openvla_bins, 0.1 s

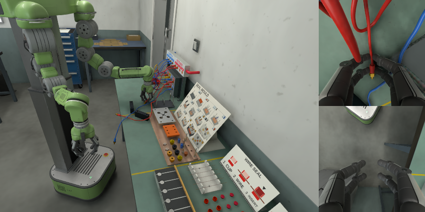R -333 205 837, -6 85 53, 93 -14 33, 27, tips 18 -21 147, 18 21 146, -18 22 146, -18 -21 146. L -102 -45 1474, -7 82 56, 90 30 -32, 2, tips 18 7 147, 18 -10 148, -18 -10 146, -18 13 146. Base. Camera 756, 6 -85 -52

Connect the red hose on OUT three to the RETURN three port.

128 128 128 128 128 128 53 128 128 128 128 128 128 128 128 128 128 128 128 129 123 125 128 128 128 0 128 128 128 128 128 128 128 128 128 128 128 128 128 128 128
